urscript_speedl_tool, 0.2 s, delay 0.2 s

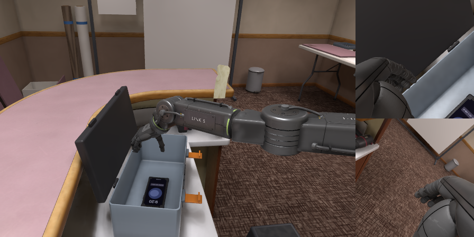R 651 244 820, 0 100 0, -13 0 99, 81, tips 13 -10 103, 18 89 104, 3 90 105, -11 90 102, -24 88 86. L -78 470 711, 11 98 18, 96 -6 -27, 70, tips 12 2 104, 18 -80 106, 3 -81 105, -10 -81 102, -23 -82 89. Camera 703, 1 45 89, 100 -3 0

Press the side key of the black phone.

speedl(in_tool([-0.001, -0.001, 0.084, 0.00, 0.00, 0.00]), a=5) # right
rq_move(0) # right
set_thumb([0.000, 0.000, 0.000]) # right
set_index([0.000, 0.000, 0.000]) # right
set_middle([0.000, 0.000, 0.000]) # right
set_ring([0.000, 0.000, 0.000]) # right
set_little([0.000, 0.000, 0.000]) # right
speedl(in_tool([-0.018, -0.005, 0.088, 0.00, 0.00, 0.00]), a=5) # left
rq_move(33) # left
set_thumb([0.000, 0.000, 0.000]) # left
set_index([0.000, 0.000, 0.000]) # left
set_middle([0.000, 0.000, 0.000]) # left
set_ring([0.000, 0.000, 0.000]) # left
set_little([0.000, 0.000, 0.000]) # left
